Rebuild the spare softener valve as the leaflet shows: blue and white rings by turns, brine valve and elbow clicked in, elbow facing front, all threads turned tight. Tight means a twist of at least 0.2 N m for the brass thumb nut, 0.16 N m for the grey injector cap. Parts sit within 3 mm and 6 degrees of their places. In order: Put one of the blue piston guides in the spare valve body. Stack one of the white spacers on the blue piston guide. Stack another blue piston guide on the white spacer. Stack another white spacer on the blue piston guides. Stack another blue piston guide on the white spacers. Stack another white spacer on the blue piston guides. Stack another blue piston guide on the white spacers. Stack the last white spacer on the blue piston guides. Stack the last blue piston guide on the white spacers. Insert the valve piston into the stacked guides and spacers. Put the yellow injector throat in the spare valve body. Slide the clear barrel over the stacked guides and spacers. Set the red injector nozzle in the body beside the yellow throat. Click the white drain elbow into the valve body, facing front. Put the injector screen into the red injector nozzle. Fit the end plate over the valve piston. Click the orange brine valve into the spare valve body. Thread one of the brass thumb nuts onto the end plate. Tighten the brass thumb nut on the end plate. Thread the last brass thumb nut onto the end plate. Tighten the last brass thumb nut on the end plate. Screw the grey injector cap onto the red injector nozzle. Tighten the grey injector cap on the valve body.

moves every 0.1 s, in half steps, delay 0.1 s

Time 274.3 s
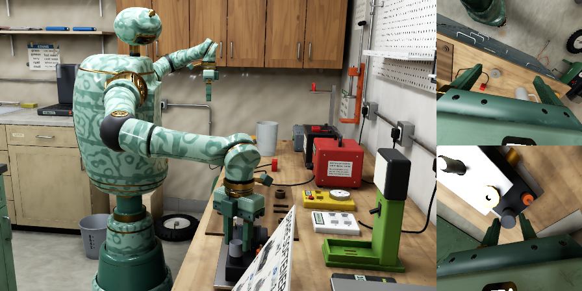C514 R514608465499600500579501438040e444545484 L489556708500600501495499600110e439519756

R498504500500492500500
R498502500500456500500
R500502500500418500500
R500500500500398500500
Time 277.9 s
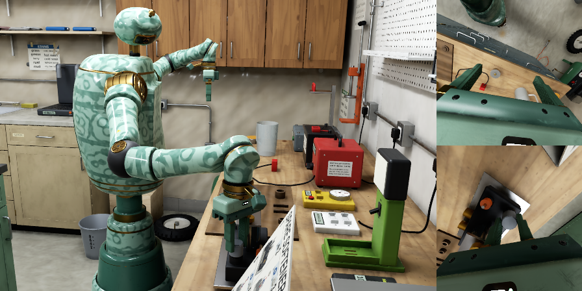C514 R513609465500600500421500439031e446563490 L489556708500600501495499600110e439518756

R500498500500606502500
R500498500500606502500
R500498500500606500500
R500498500500606500500e497488493
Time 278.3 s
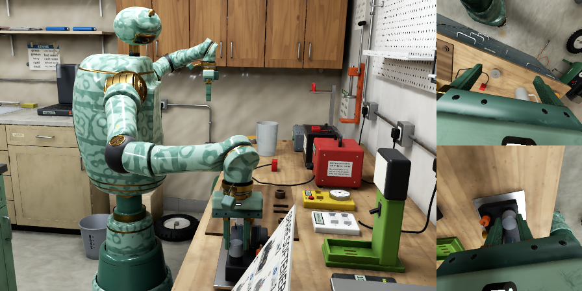C514 R513609465500600500401500512031e445560488 L489556708500600501495499600110e439518756

R500498500500606502500
R502498500500606502500
R502496500502606500500
R502496500502606500500
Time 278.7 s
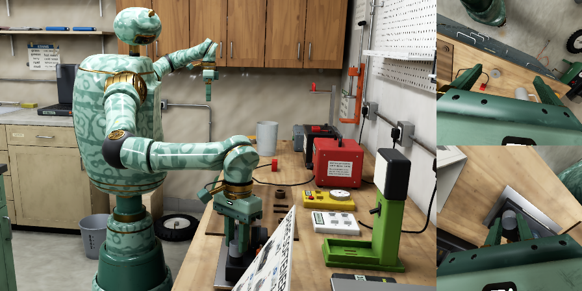C514 R513609465500600500438500578031e445557487 L489556708500600501495499600110e439519756

R502496500502606500500e501482494
R502496500502606500500
R502496500502606500500
R502496500502606500500e498488498
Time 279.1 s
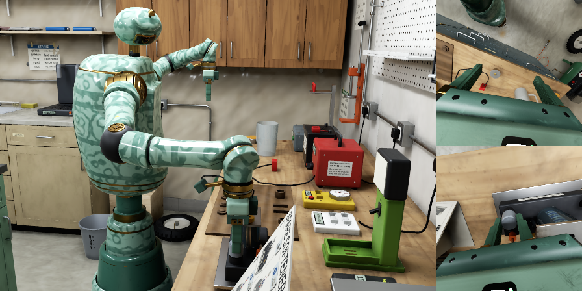C514 R513609465499600500510500599031e444552486 L489556708500600501495499600110e439519756

R502496500500606500500
R502496500500606500500
R502496498500606498500
R502496498500606498500
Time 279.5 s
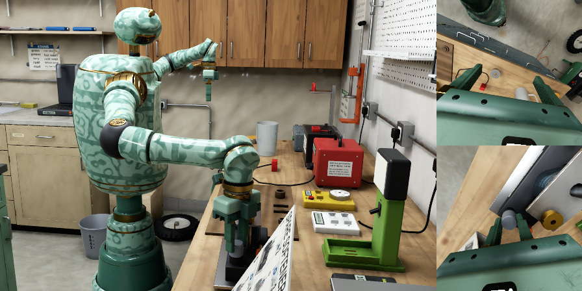C514 R513609465499600500577501564031e444549485 L489556708500600501495499600110e439518756

R502496498500606500500
R502494498500606500500
R502494498500606498500
R502494498500608500500
